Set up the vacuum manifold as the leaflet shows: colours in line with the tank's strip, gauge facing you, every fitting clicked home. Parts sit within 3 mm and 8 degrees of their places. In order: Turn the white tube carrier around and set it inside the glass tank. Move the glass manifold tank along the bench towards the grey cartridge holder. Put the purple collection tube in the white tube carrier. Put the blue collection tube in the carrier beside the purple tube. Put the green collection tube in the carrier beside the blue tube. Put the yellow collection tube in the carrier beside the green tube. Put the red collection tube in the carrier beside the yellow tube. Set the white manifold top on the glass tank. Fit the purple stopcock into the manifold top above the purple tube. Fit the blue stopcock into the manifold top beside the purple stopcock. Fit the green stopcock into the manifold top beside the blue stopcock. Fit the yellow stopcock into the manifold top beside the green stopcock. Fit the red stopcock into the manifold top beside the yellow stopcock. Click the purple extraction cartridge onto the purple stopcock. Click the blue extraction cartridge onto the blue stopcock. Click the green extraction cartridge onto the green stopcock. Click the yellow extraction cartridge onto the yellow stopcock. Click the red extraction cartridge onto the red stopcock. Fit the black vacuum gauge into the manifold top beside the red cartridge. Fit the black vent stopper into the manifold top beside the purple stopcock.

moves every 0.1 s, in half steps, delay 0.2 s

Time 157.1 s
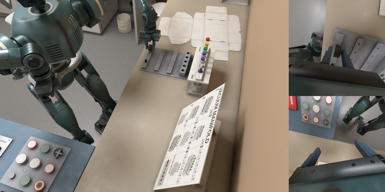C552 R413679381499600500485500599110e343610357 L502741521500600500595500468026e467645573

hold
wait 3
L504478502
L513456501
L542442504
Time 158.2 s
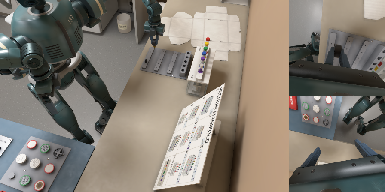C552 R413679381499600500485500599110e343610357 L510730522500600500595500468017e466644573

L608464494
L607462482
L603462470
L600462457
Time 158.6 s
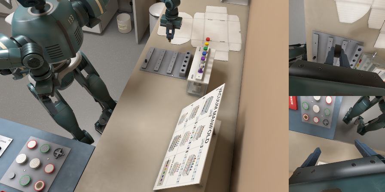C552 R413679381499600500485500599110e343610357 L533721522499600500595501468017e476652569

L596462447e575542420
L589462435502500496500e572532407
L584462426e568520397
L576468423
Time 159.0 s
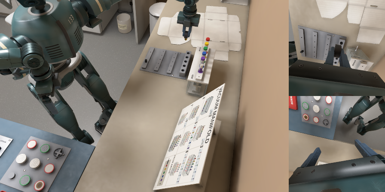C552 R413679381499600500485500599110e343610357 L554713514498600499595501469017e492663555

L572466423
L556472438
L542480455
L523490478
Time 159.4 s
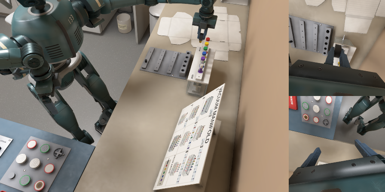C552 R413679381499600500485500599110e343610357 L570706498499600499595501469017e505665532

hold
hold
hold
L500518500
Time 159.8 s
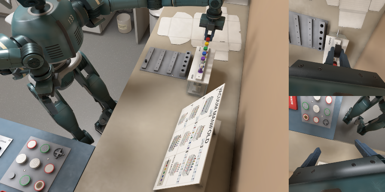C552 R413679381499600500485500599110e343610357 L576703492499600500595500469017e508663521

L500536500
L499538502
L500526500
L500512500
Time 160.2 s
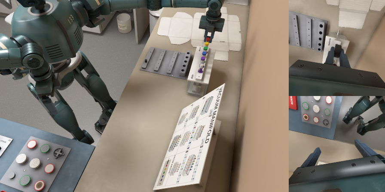C552 R413679381499600500485500599110e343610357 L576707492500600500595500469017e508665522

hold
hold
L499512502
L498522504
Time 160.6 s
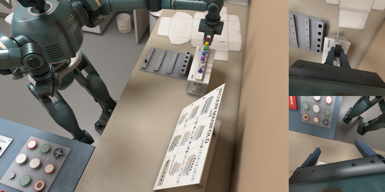C552 R413679381499600500485500599110e343610357 L576710492500600500595500469017e508666522

L500532504
L499540506
L499540506
hold
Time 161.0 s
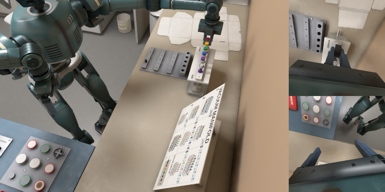C552 R412679381499600500485500599110e343610357 L576711492501600499595499469017e507667523

hold
L500530504
L499520502
L500510500
L498502499502498501513
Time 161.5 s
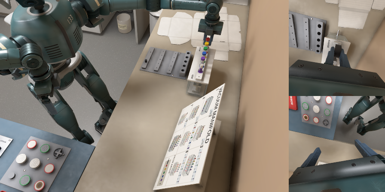C552 R412679381499600500485499599110e343610357 L576711492501600499595499469017e507667522

L498500499
L498500499502500501500
hold
hold
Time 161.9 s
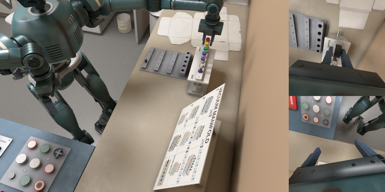C552 R413679381499600500485500599110e343610357 L575711492500600500595500469030e507667522

L502498501
L500494500
L500478500
L500456500
L497434501
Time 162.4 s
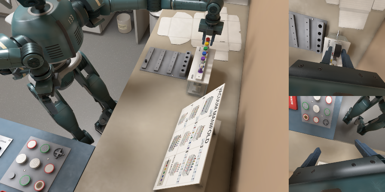C552 R413679381499600500485500599110e343610357 L576710492500600500595500469030e508666522

L491422500
L471432502503500499500e495478526
L447454505505500498495e487490553
L423494509507500499500
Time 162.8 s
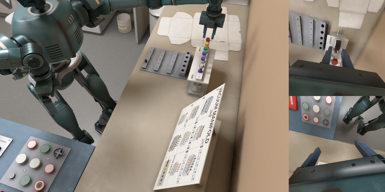C552 R413679381499600500485500599110e343610357 L575698492500600500595500469030e508662521

L408528509507500499500
L399550510507500499500
L397558511507500499500
L397558511506500501500
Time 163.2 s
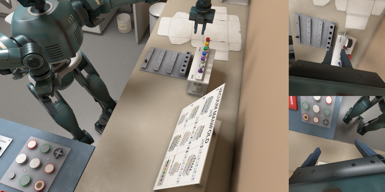C552 R413679381499600500485500599110e343610357 L560694494502600505595499469025e503663536

L397558511508500501500
L399558510509500500500
L397560509507500499500
L398558511507500499500
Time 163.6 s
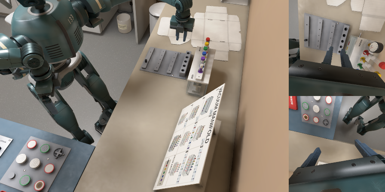C552 R413679381499600500485499599110e343610357 L539706496504599511595500469025e495664551

L398556511506500501500
L399556510506500501500
L401558510507500499500
L406564508507500499500
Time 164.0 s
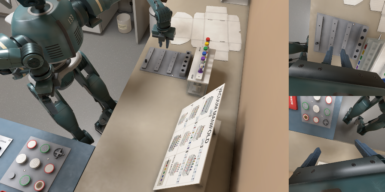C552 R413679381499600500485499599110e343610357 L518718498506598517595500468025e488662559

L420568508507500499500
L447562507
L472550505502500501500
L489528500
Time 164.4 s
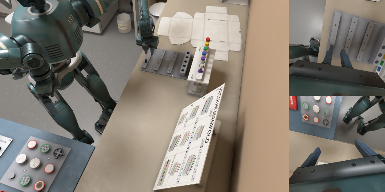C552 R413679381499600500485500599110e343610357 L499731499508597522595499468025e487662560

hold
L500502500
hold
L500502500
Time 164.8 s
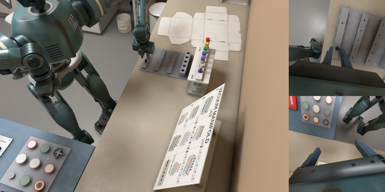C552 R413679381499600500485500599110e343610357 L495739500508597523595500468025e487665559

L503514499
L503530499
L503534499
L500528500
L500516500
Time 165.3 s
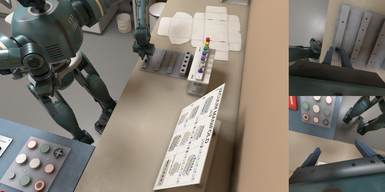C552 R413679381499600500485500599110e343610357 L496744500508597523595500468025e488667558

hold
hold
L500500500500500500475
hold
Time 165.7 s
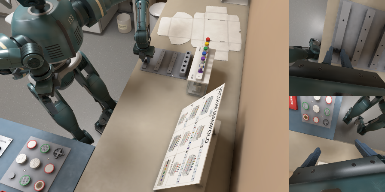C552 R413679381499600500485500599110e343610357 L496746500508597523595500468025e488667558

hold
hold
hold
hold
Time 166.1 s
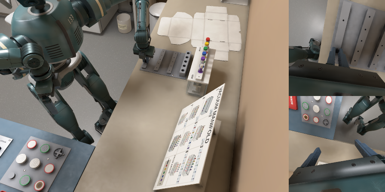C552 R413679381499600500485500599110e343610357 L496746500508597523595500468011e488667558

L501482498
L505464494
L524452476
L542448455
L558450440e537518453
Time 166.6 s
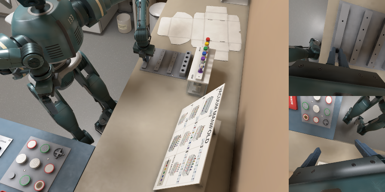C552 R413679381499600500485500599110e343610357 L496742499508597523595500468011e488666558

L564454435
L566458431
L567462429
L570464428501500498500
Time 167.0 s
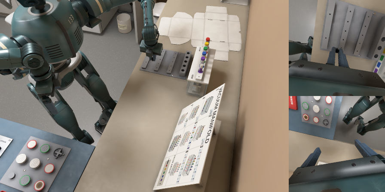C552 R413679381499600500485500599110e343610357 L507731488507597523595500468011e495670550

L570466426
L570466428
L570466428e528490418
L571466429e526474417
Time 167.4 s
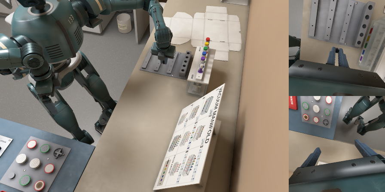C552 R413679381499600500485500599110e343610357 L521723473507597523595501469011e503674533

L571468429e522464418
L574470432499500497500e516464415
L578470434e510466410
L580474439
